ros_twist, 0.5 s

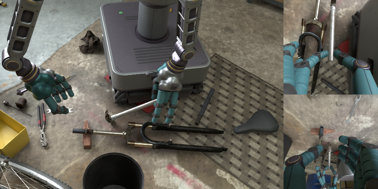R 410 -521 227, -1 45 -89, -100 0 1, 56, tips 0 -43 232, 37 41 234, 0 41 235, -37 41 234. L 426 -66 184, 0 -27 -96, -100 0 0, 15, tips 0 24 231, 37 -125 232, 0 -19 234, -37 -125 232. Camera 1372 -420 1402, -62 18 -76, 20 98 7

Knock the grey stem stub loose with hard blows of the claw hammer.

right_twist: {linear: {x: 0.007, y: 0.068, z: -0.011}, angular: {x: 0.02, y: 0.03, z: 0.01}}
right_gripper: {position: 0.047}
right_thumb: {thumb_x: 0.000, thumb_y: 0.008, thumb_z: 0.000}
right_index: {index_x: 0.000, index_y: -0.008, index_z: 0.000}
right_middle: {middle_x: 0.000, middle_y: -0.012, middle_z: -0.001}
right_ring: {ring_x: 0.000, ring_y: -0.011, ring_z: 0.000}
left_twist: {linear: {x: 0.000, y: 0.000, z: -0.001}, angular: {x: 0.00, y: 0.00, z: 0.00}}
left_gripper: {position: 0.001}
left_thumb: {thumb_x: 0.000, thumb_y: 0.000, thumb_z: 0.000}
left_index: {index_x: 0.000, index_y: 0.000, index_z: 0.000}
left_middle: {middle_x: 0.000, middle_y: 0.000, middle_z: 0.000}
left_ring: {ring_x: 0.000, ring_y: 0.000, ring_z: 0.000}
